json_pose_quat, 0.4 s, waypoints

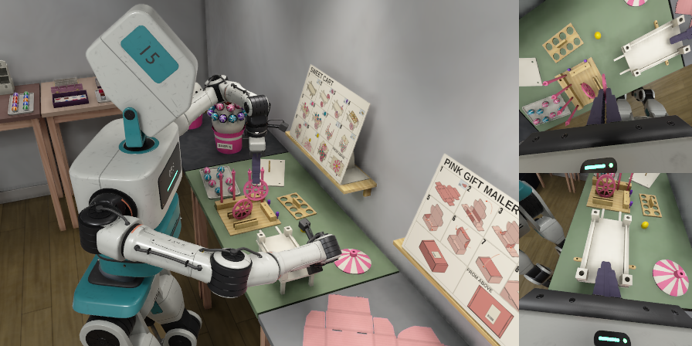R 488 34 79, -29 58 -76, 89 46 0, 0. L 343 269 227, -1 0 -100, 15 -99 0, 5. Base. Camera 481 -1050 1054, -8 85 -52, 99 10 1
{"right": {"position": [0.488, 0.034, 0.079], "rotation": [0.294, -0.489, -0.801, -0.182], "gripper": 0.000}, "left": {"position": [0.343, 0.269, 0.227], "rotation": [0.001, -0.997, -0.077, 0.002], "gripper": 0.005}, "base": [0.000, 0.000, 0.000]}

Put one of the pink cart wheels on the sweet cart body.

{"right": {"position": [0.487, 0.033, 0.074], "rotation": [0.292, -0.490, -0.802, -0.179]}, "left": {"position": [0.406, 0.222, 0.230], "rotation": [-0.001, -0.997, 0.075, -0.001], "gripper": 0.000}}
